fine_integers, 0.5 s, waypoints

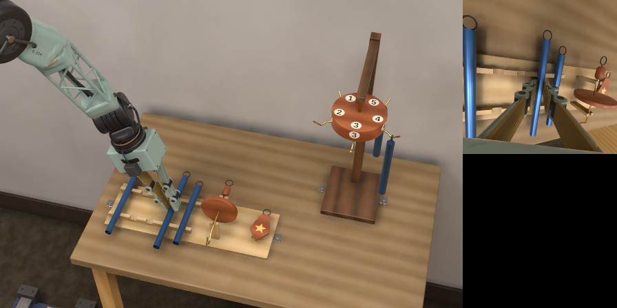R 751 -492 764, 0 -36 -93, 1 -93 36, 16. Camera -459 -1065 2414, 64 21 -74, 27 -96 -3
75085,-49192,76370,27732,108,7,1624

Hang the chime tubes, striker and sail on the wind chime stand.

75220,-50526,81955,27815,129,794,0
